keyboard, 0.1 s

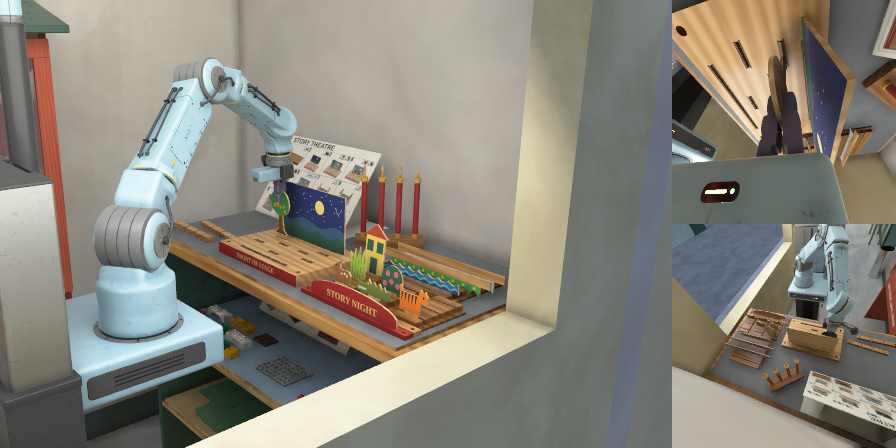R -142 448 1783, 3 100 3, 76 -4 65, 3. Camera 603, 0 28 96, 100 -1 0

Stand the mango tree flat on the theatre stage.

> d1 f4 w1 x3
